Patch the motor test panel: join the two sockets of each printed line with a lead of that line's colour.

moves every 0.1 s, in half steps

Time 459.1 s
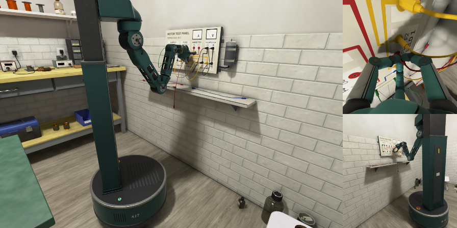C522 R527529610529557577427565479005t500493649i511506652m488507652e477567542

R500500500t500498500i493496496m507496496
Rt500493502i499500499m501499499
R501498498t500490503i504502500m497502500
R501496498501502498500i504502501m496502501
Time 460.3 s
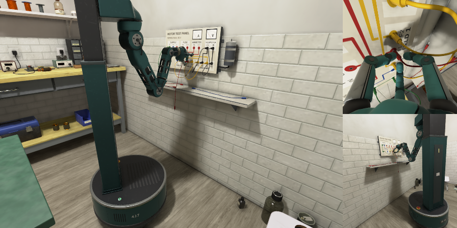C522 R524531608534552578430569485019t500482653i515509653m484509652e471571538

Rt500503500i497498500m502499500
Rt500506500i495497500m504498500
Ri495497500m504497500
Rt500506500i495497500m505497500
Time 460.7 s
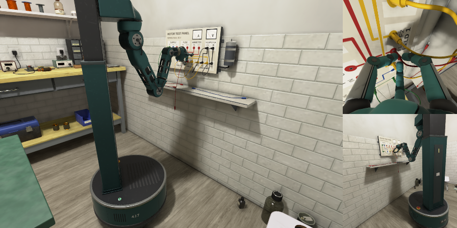C522 R524531608534552578430569485011t500486653i512507653m487507653e471571538

Rt500501500i495497500m505497500
Rt500500499i494497499m505497500
Rt500504498i497498498m502499499
Rt500514494i485491490m514492491
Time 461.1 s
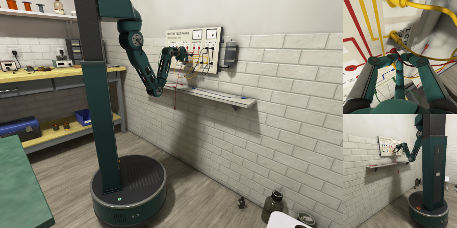C522 R524531608534552578430569485006t500487653i509505654m490506654e471571538

Rt500522488i474485480m525486481
Rt500527483i467481472m531482473
hold
R501502506t500518488i472484476m527484477
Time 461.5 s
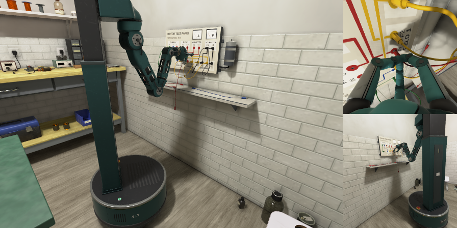C522 R525530607535552578430570485000t500497649i507504652m492505652e471571538

R506502509i471483475m528484476
R510502514t500518488i470483474m529483475
R515502517i469482473m530483474
R517504521
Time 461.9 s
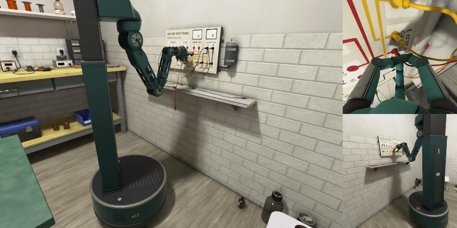C522 R525530608534552578429569484000t500497649i507504652m492505652e472571538

R520506525t500496502i496498498m503498498
Rt500505497i484491489m515491490
R513508520t500508495i480489486m519489487
Rt500505498i485491491m514492492
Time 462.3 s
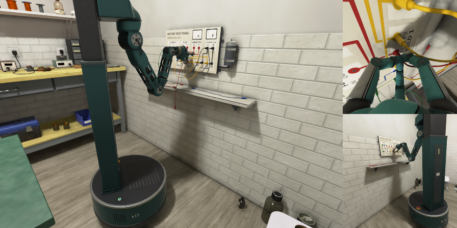C522 R526530609534552578429569484000t500496649i508504652m492505652e472570539

Rt500500501i491495495m508495496
Rt500499501i492495496m507496497
hold
hold
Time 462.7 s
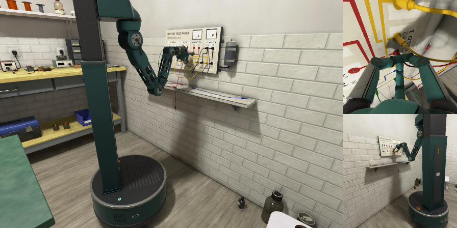C522 R526530609534552578430569484000t500495650i508505652m492505652e472570539

R507506512
R502504504m507496497
R501504503t500497501i496497498m503498498
R501504503t500491502i503502499m497502499
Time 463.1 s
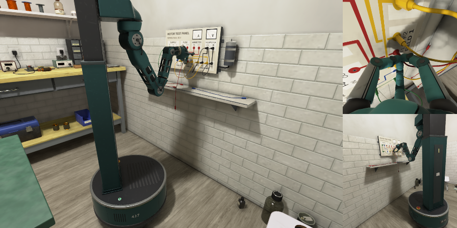C522 R526530609534552578430569485000t500494650i508505652m491505652e472570539

R499502502t500487502i507504500m493504500
Rt500490502i508505501m492504501
R501498498i507504501
R501494496i503502500
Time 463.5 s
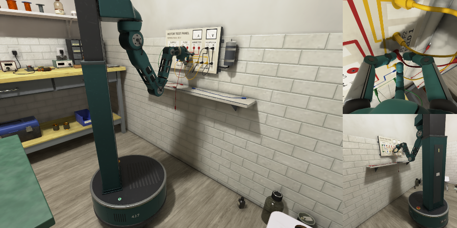C522 R526530609534552578429569484019t500482653i515509653m484509653e472570539

R499492490m499500500
R496490488
R494488487
R493486486499498504500t500497500i502501500m498501500
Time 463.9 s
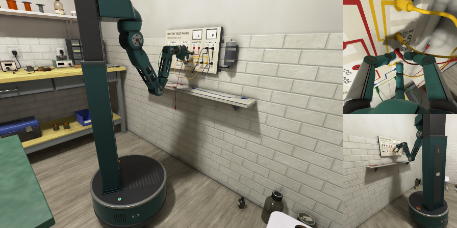C522 R525528606534552578430569485021t500481653i516509652m484509653e473570539

R489470481505492515500t500496500i503502500m497502500
R484454473507484529500
R475440458508474543500
R464438441506466554500
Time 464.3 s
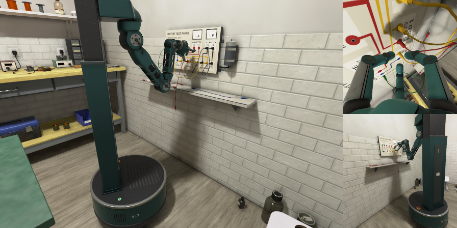C522 R521519601515553583419555479028t500478653i519511652m481511653e486562540

R453458422503468562500
R446484410500472567500
R444516421502482573500
R448542440504492579500
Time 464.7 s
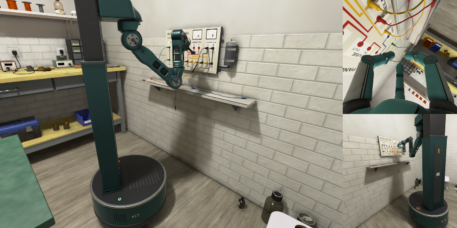C522 R509515584474548584408514463028t500477653i519511652m481511653e502555527

R456566464504504582500
R466586483502514580500
R476602496496524576500
R483612503490534570500
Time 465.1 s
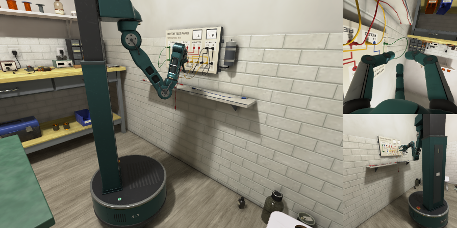C522 R501529579459528587411467469028t500477653i519511652m481511653e484570518

R490618508486542565500
R496620509482548560500
R501616506478554555500
R502610504478558552500
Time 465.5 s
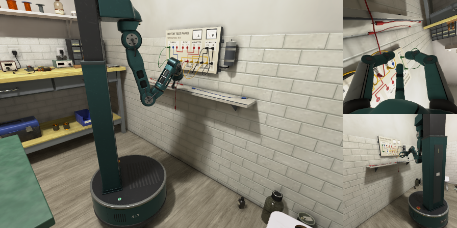C522 R501557581481523595436423506028t500477653i519511652m481511653e459579514

R499610502476560551500
R496612502474560550500
R497614505474560547500
R497616508474560547500
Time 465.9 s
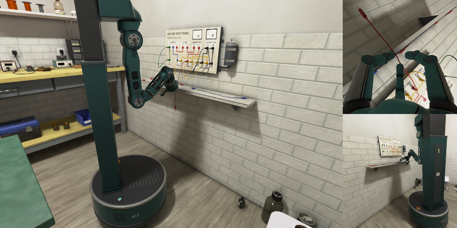C522 R501581582512539591479411541028t500477653i519511652m481511653e443581509

R501614513474560543500
R506610516474558536500
R508590513478550526500
R508566510484538518500
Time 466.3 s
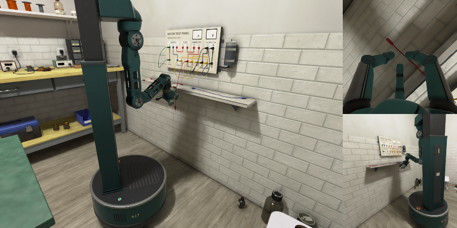C522 R502605584533560573522420555028t500477653i519511652m481511653e443581509

R506534506491522511500
hold
hold
hold
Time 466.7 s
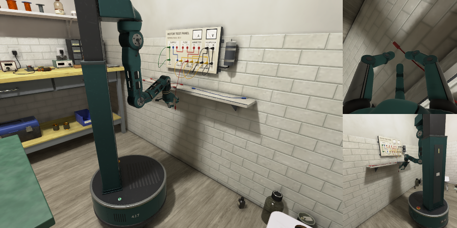C522 R503609584537564567531423556028t500477653i519511652m481511653e444581510

hold
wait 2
R501508506503500499500t500501500i499499500m501499500
R502518511505500496500
R502530518508500495500
